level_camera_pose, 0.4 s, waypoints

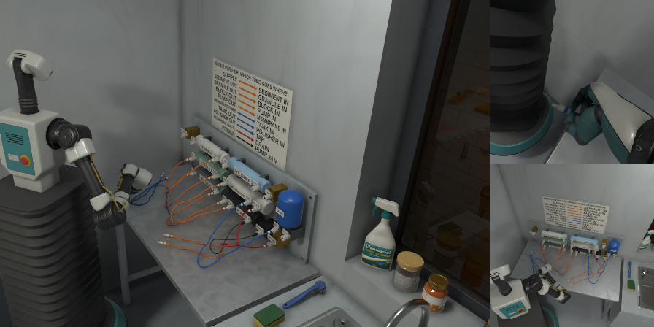R -540 1130 1769, -17 97 -20, -76 0 65, 0, tips 18 36 106, 20 53 108, 7 44 65, -10 41 58, -21 40 53. Base. Camera 1970, 2 44 90, 100 -5 0
R365783692483597480424500565000t500500500i500500500m500500500r500500500l500500500 B500500500

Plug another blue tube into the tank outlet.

R365782692483597480424500565000t500506497i500495497m500500498r499501499l500501498
